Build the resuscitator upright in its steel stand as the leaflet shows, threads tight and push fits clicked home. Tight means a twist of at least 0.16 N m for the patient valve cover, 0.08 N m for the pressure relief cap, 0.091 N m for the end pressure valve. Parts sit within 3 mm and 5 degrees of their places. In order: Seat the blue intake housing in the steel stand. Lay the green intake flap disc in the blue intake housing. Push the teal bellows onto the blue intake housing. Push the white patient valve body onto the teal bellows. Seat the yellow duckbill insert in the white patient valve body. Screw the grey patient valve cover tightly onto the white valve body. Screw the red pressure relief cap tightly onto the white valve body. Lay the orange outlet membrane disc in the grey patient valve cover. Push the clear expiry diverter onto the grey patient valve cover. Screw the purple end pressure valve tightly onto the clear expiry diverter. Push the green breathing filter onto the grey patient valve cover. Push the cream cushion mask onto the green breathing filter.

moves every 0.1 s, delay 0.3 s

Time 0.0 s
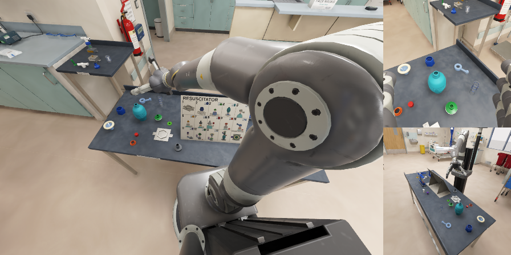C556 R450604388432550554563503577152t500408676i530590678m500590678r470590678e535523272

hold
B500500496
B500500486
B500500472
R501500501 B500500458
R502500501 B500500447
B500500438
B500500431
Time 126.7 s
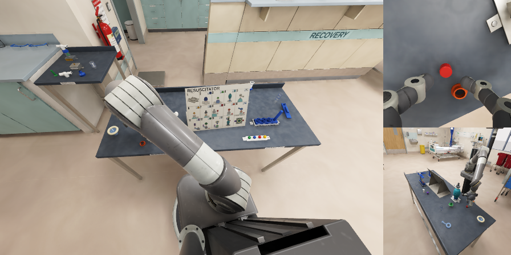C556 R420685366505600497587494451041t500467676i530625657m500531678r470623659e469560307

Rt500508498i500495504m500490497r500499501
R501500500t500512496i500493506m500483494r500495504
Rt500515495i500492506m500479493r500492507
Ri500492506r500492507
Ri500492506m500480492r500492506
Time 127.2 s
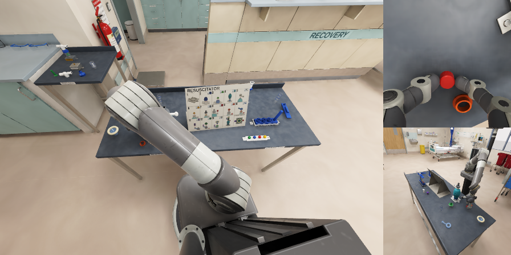C556 R420691366505600497587494451020t500477675i530622659m500520677r470622659e468562308

R500498500i500492505r500493505
R501490500i500492505
R502479499i500492505r500499500
R506467496i500492505r500501499
R510457494i500492504
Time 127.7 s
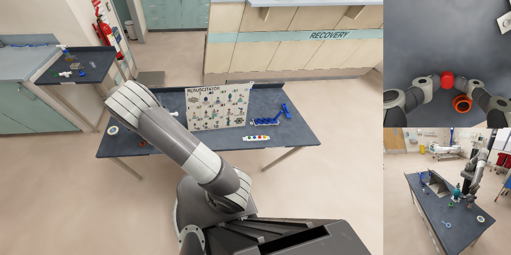C556 R420690366505600497587494450018t500479675i530609668m500520677r470608670e468561307

R514451494i500491504
R517449494
R520449495
R523450496500501500500
R526451498
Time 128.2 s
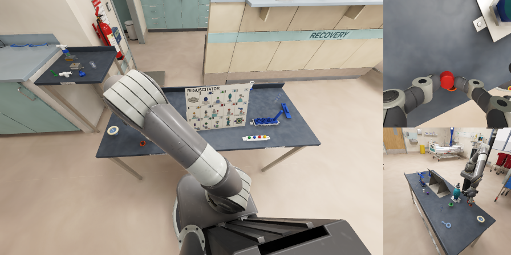C556 R425669364505600498587495450018t500479675i530597675m500520677r470603673e479547300

R529453499
R532455501499501499500
R536458502
R540462503
R544466503500501499500
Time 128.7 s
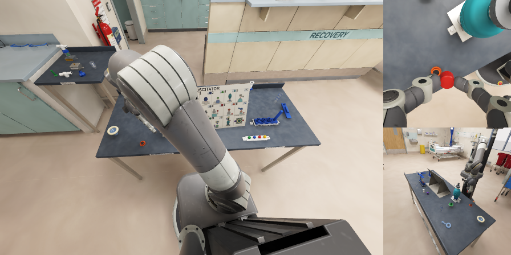C556 R439642362504600498586496450018t500479675i530595676m500520677r470603673e496534292

R547473506
R551481508
R551495512499501499500
R547509516
R533524521
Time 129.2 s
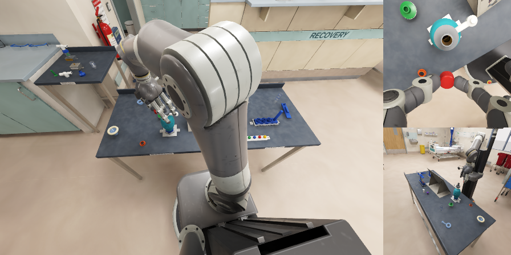C556 R463623364504600498586496448018t500479675i530595676m500520677r470603673e514526286

R519533524
R506530521
R499521514
R498510507
hold
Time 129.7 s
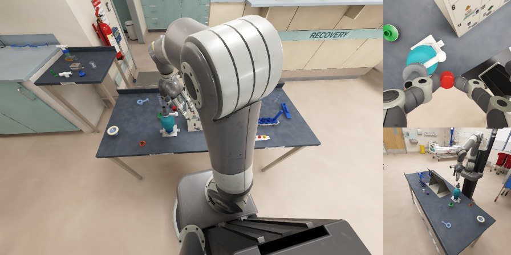C556 R481633375504600497585495448018t500479675i530595676m500520677r470603673e512528293

hold
hold
hold
R499504499
R499507499
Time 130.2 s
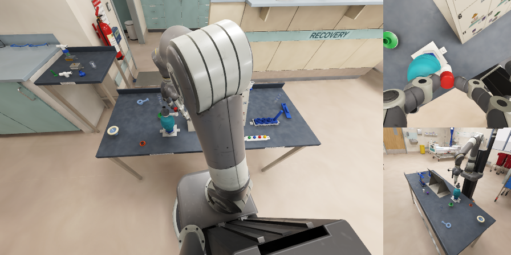C556 R480637378505600497585495448018t500479675i530595676m500520677r470603673e510529295

R500508500
R500508500
R500508500
R500507500
hold
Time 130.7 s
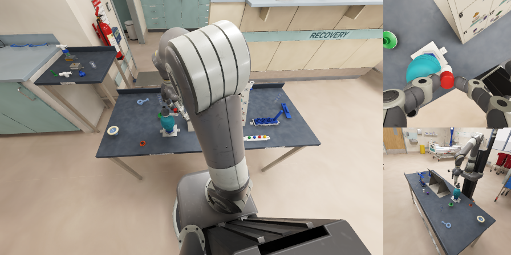C556 R480640377505600497585495448018t500479675i530595676m500520677r470603673e509530295

hold
hold
R500501500
R500501500500503500500
R499501500500515500500
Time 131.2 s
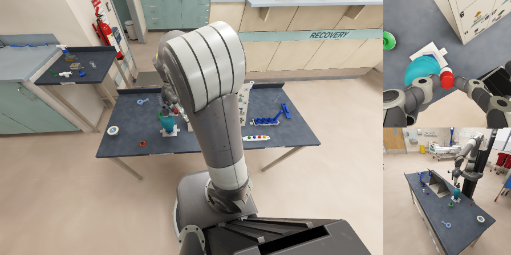C556 R480642377505600497585495448018t500479675i530595676m500520677r470603673e508530296

R499501500500528501500
R500501500500542501500
R501501500500550500500
R500501500500539500500
R500501500500524500500
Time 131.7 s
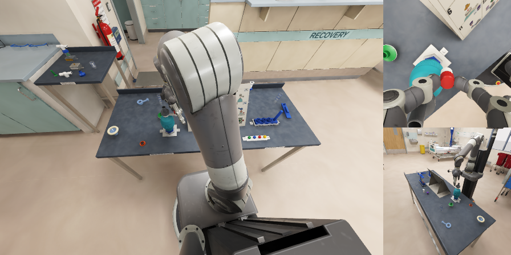C556 R480642377503600496565495425018t500479675i530595676m500520677r470603673e507531296

R500501500499517500500
R500501500499516500500
R500501500500516500500
R500501499500515500500e485504494
R500501499500515500500e471509489
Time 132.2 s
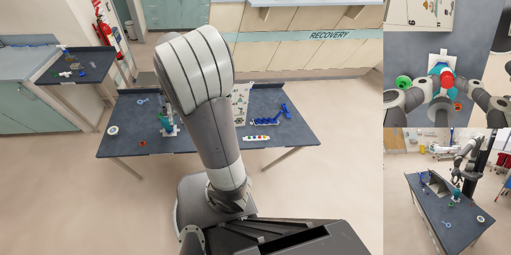C556 R480643377500600495509495401018t500479675i530595676m500520677r470603673e504531295

R499501499500517500500e461514487
R500501500500520500500e454520486
R500501500500522500500e450527487
R500501500500523499500e449532488
R500501500500522499500e450537491
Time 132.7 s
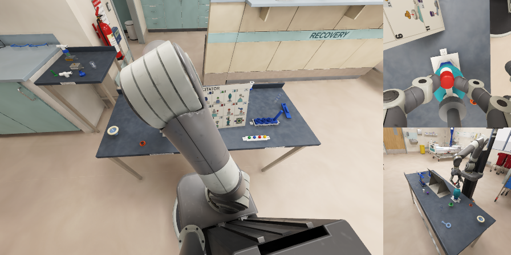C556 R480643377498600495476494403018t500479675i530595676m500520677r470603673e489537289

R500501500500522500500e451543494
R500501500500523500500e453549498
R500501500500523500500m500481492r500506496e457553501
R499500500500518500500t500506498m500491497r500502499e468545503
R499500500500511500500t500499500m500500501r500501500e482529504
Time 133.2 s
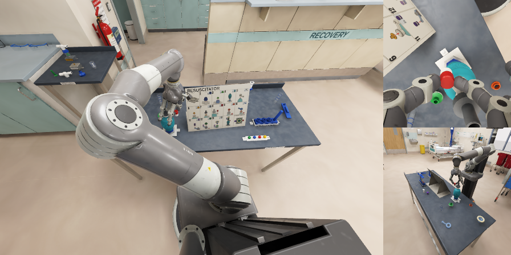C556 R481643377497600496437495423018t500479675i530595676m500520677r470603673e462558285

R500501500500505501500t500498500m500501500
Rt500497500m500503500
R500501500499490500500t500497500m500504500r500499501e496508503
R500500500499475499500t500497500i500504498m500503500r500501499e494512505
R500500501500460500500r500502499e503496501
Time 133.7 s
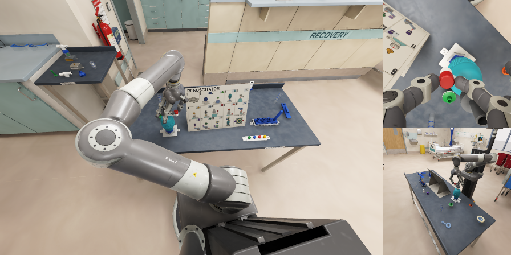C556 R480643377495600497423494436022t500476676i530595676m500521677r470604673e453571285

R500500500500449500500i500512494r500509494
R501499500500444500500t500499500i500518490m500501500r500513491
R499499500501443500500t500499500i500519489r500512491
R499500500501443500500t500499500i500515489m500501500r500508494
R500500499500443500500t500501500i500511491r500510491
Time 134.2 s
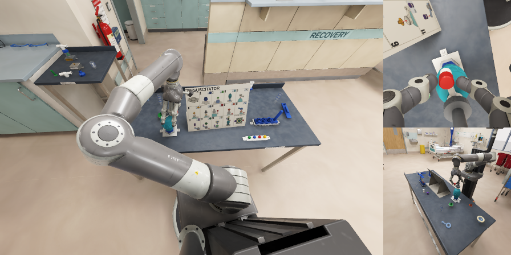C556 R480643377499600494491494401028t500473676i530607670m500524678r470610669e458565286

R500499500500448500500t500505500m500496500r500508493
R500499500501457500500
R499500499501473500500t500505500
R499500500500489500500m500496500
Rt500504499i500498502m500493498r500501499
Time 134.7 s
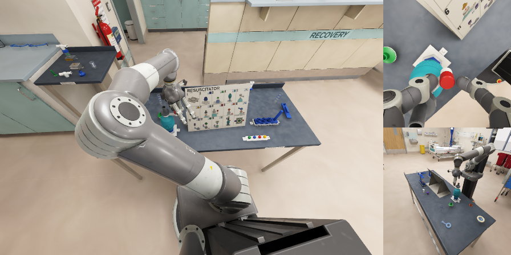C556 R480642377504600497579495439024t500476676i530624657m500523678r470622660e472548284

Rt500509496i500493506m500485494r500497503
R500500499500510500500t500513494m500479491r500493506
R501500500500523500500t500513495i500492506m500481492r500491507
R501500501500538500500t500513495i500492506m500480492r500491507
R501500501500550500500i500492506r500493505
